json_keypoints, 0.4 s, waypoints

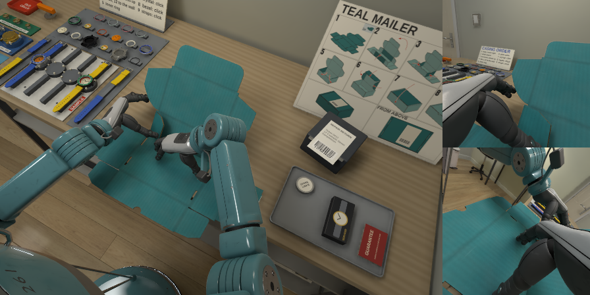R 457 -22 15, -7 4 -100, -3 100 4, 96, tips 14 -12 122, 21 105 125, 4 108 125. L 533 111 51, 61 -48 -63, -71 -68 -17, 96, tips 16 12 122, 21 -106 124, 4 -106 125. Base. Camera 208 -257 652, 47 21 -86, 47 -88 4
{"right": {"points": [465.1, -26.7, 134.9, 458.5, -80.0, 12.9, 455.2, 35.8, 17.6], "thumb": [14.3, -12.0, 122.3], "index": [21.0, 104.6, 124.6], "middle": [3.6, 108.1, 125.3]}, "left": {"points": [459.6, 167.9, 126.9, 491.9, 71.1, 41.1, 574.1, 150.6, 61.0], "thumb": [15.8, 12.3, 122.3], "index": [21.2, -105.7, 124.2], "middle": [4.1, -106.2, 125.3]}, "base": [0.0, 0.0, 0.000]}

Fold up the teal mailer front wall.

{"right": {"points": [466.4, -25.8, 122.7, 458.4, -77.6, 1.9, 455.3, 30.6, 4.2], "thumb": [8.8, -7.3, 122.8], "index": [21.2, 105.6, 124.3], "middle": [1.6, 106.0, 126.2]}, "left": {"points": [399.2, 204.7, 129.5, 413.4, 97.8, 51.1, 507.2, 165.1, 62.2], "thumb": [15.6, 12.5, 122.8]}, "base": [-0.1, 0.0, 0.000]}
